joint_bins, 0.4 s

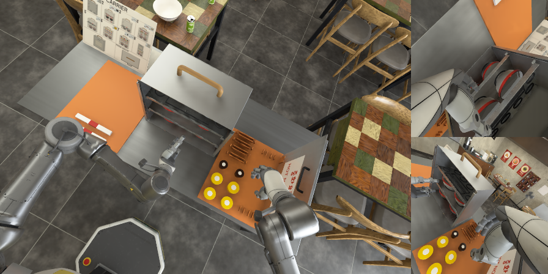R joints 68 78 -45 112 86 -70 25, 653 -313 368, 0 0 -100, 89 46 0, 40, tips 14 23 134, 25 78 135, 6 79 135, -12 79 131. L joints 77 32 -91 114 17 -97 -84, 692 25 242, 99 -3 10, -11 -25 96, 58, tips 10 0 134, 16 -100 136, 6 -47 80, -11 -43 72. Torso joints 750. Base. Camera 430 -89 1077, 37 2 -93, 48 -86 17

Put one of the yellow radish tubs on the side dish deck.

128 128 128 128 128 128 128 97 128 128 128 128 128 128 128 128 128 128 128 128 140 104 86 131 122 110 88 116 128 124 129 128 133 129 128 128 128 128 128 128 128 128 128 128
